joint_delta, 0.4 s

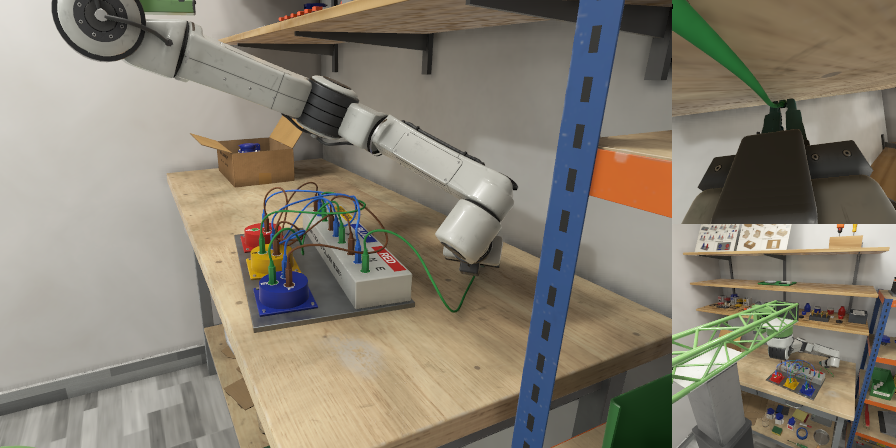R joints -12 70 103 64 -22 -93 64, 952 -66 23, 55 64 -54, -76 65 0, 11. Torso joints 552. Base. Camera 460 -775 387, 26 91 -33, 96 -28 -1

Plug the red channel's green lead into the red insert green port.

R365535433639351451517489 B500500500
